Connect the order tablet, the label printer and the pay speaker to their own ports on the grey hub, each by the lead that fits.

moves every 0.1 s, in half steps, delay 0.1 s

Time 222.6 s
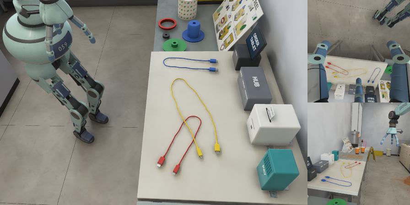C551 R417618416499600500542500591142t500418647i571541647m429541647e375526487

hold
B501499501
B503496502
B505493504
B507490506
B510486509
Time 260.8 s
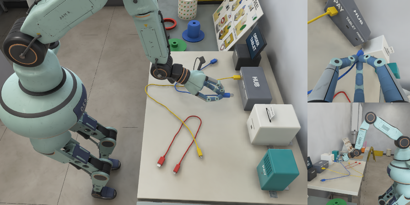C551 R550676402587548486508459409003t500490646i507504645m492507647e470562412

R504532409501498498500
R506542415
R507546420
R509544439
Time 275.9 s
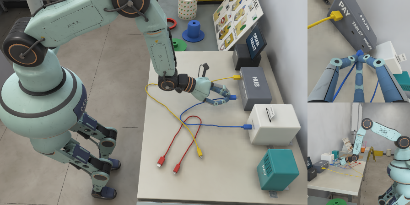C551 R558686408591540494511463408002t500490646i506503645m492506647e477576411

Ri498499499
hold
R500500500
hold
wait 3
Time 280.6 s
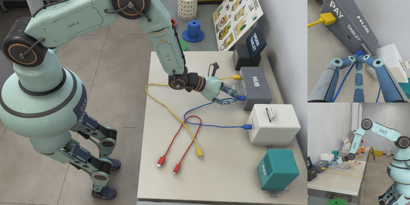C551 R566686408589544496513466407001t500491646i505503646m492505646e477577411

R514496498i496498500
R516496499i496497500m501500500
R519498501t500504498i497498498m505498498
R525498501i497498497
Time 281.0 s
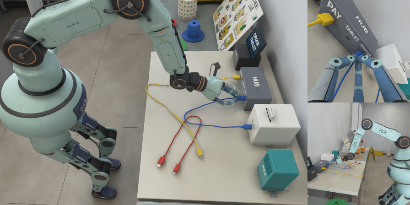C551 R567685408589545496513466407003t500488647i503502647m488506647e477577410

R527498500
R531496499
hold
R528496502
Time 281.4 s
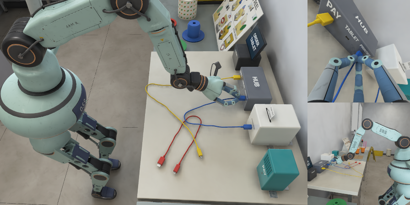C551 R567685407589546496513466407003t500489646i502502646m488507646e477576410

R513498502
R499500502
R490502503
R489502503
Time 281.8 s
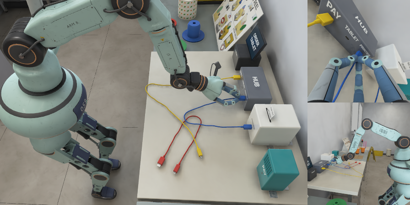C551 R567685407589545496513466407002t500490646i502502646m489507647e477576410

R490502501
hold
R500500500
hold
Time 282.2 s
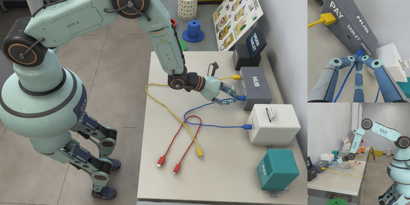C551 R565685408589544496513466407001t500490646i503502646m490506646e477576411

hold
R502500499t500500499i501500499m501499498
R504500501t500494500i509505500m496502500
Rt500491501i513507501m493504501
R500498500t500492501i513507501m492504501
R494494500
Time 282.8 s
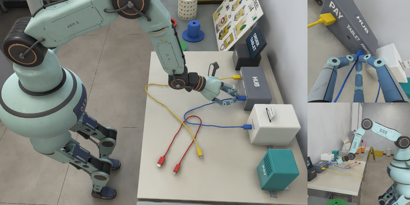C551 R566685408589544496513466407011t500485646i509506646m488507646e477576411

R487486500i504502500m497501500
R472472498500504500500
R457464494498508501500
R443468484498520501500
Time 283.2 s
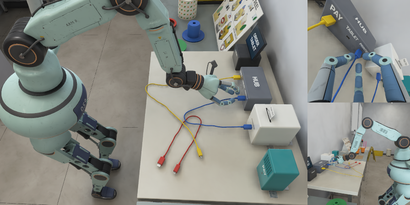C551 R563682408589544495511466407024t500480647i517510646m482510647e475572411

R439476472499532502500
R442488459497544505500
R446498453495552506500
R447502449495556506500
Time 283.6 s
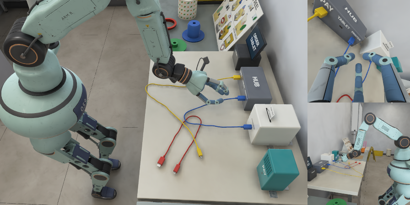C551 R550676401585546475491465407024t500480647i517510646m482510647e471564415

R445502450495556506500
R445504450495556506500
R447506449498556507500
R449514448500556506500
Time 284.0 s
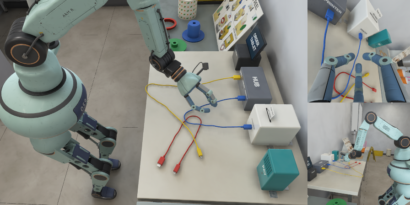C551 R538677389566547442456461419024t500480647i517510646m482510647e470563421

R449522448500556506500
R453526454500550506500
R458528458500546506500
R470522469499534504500
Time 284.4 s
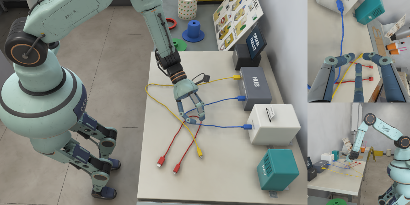C551 R526681378537550421430459441024t500480647i517510646m482510647e472567421

R482514482499520504500
R491508492501510502500
hold
hold
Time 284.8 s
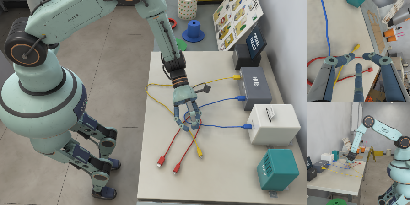C551 R521684373521550416422457455024t500480647i517510646m482510647e474572420

hold
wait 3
R503502489504500501500
R507506475511500503500
R515512458522502504500
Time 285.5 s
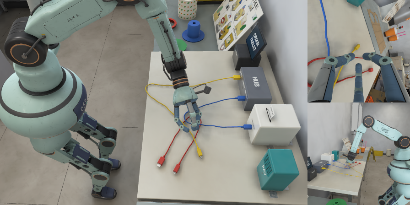C551 R521685371521552417422457454024t500480647i517510646m482510647e474571419

R519518446529502506500
R518522449527502507500
R514526456520502504500
R509528474511500503500
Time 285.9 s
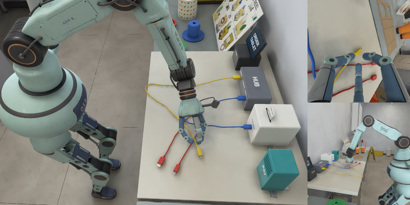C551 R524689361516568428423463448024t500480647i517510646m482510647e474569409

R504530486
R503524495502500499500
R501516498
R499510498
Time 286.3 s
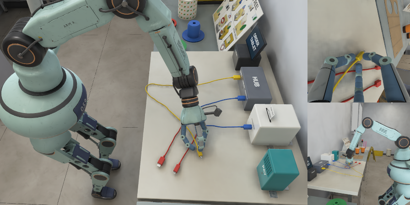C551 R526694358516570431423465447023t500482646i517510646m483511646e475573405

Rt500496501
hold
Rt500495502m498498501
Rt500494502
Rt500494503
Rt500500502i496498500m502496500
R498502501t500501502m503497500
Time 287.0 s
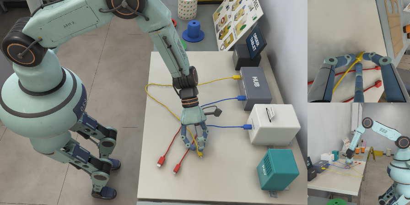C551 R526695358516570431423465446022t500483645i517510646m484511646e475573405

R496496501t500502501m503497500
Rt500499501i499500500m500499500
Rt500504499i495497498m505497498
R499500498t500508497i490494495m509494495
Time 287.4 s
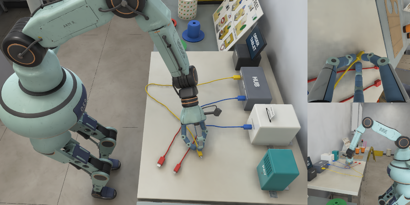C551 R525694358516571431423465446016t500484647i514508646m487508646e475572405

R502500493t500502500i498499500m501499500
R504502486494500500500t500501500i499499500m501499500
R504502480487500498500t500502499i498499499m503499499
R506502477480500496500t500505498i495497497m506497497
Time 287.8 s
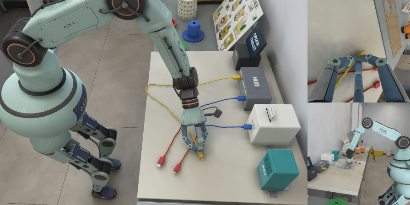C551 R526694356516568429423463448006t500488646i509505645m491505645e475573405

R504502480475500493500
R504502484473500493500
R503502489475500495500t500504498i495497498m505497497
R503502495484498496500t500503499i496498499m505497498
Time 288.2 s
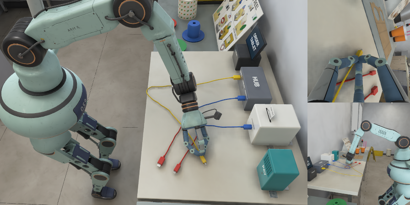C551 R527694351518554418421458455000t500491644i507504643m493504644e478580406

Rt500501500i499500500m501499500
Rt500498501i501501501m499500501
hold
Rt500496501i505503502m496503502
Rt500496502
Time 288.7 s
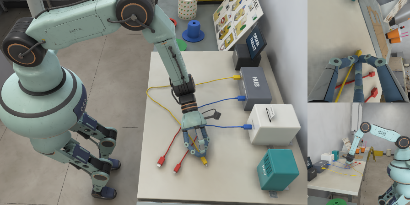C551 R527694351520550415421457456002t500490645i507504644m492504645e479583407

Rt500499501i502501501m498502501
Rt500503499i497498499m503498499
R500502500t500503500i498499501m502499501
R500504500t500502499i498499499m503498499
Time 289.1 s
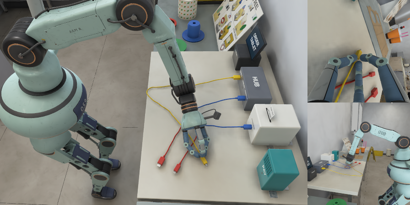C551 R527694351520550415421457456008t500488646i510506646m490506646e479583407

R500504500t500504498i496498498m505497497
R500504500t500503499i498499498m503498498
R500506500
R500508500
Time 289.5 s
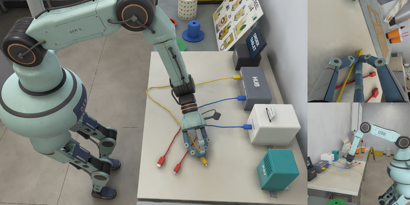C551 R527695351520550415421457456002t500491645i507504645m493505645e479584407

R500508500i499499500
hold
R499504498
R499500498t500502499i497499499m502496498
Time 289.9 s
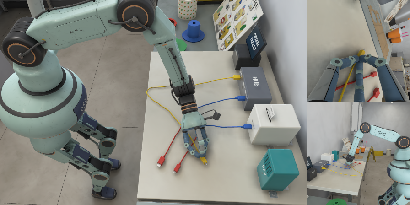C551 R527696351520549415421457456002t500492645i508504645m494506645e480584407

R499496498i497498498m503496498
R499494498t500503499i496498498
R498492501m504496498
R499488502
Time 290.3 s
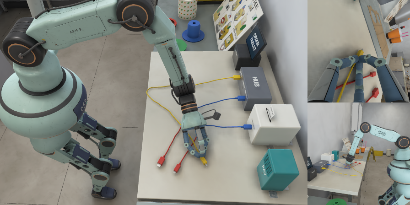C551 R527695351520550416421457456001t500492646i507504645m493506645e479583407

R499482504
R499476504t500498501i502501502m498500501
R499472504
R499482502t500498501
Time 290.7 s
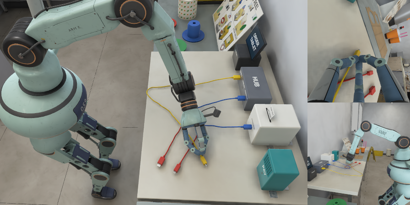C551 R527691352520550416421457456000t500492646i507504645m493505646e478580407

hold
hold
R499498504t500494500i505503500m494503501
R499498511t500490500i508505500m491506501
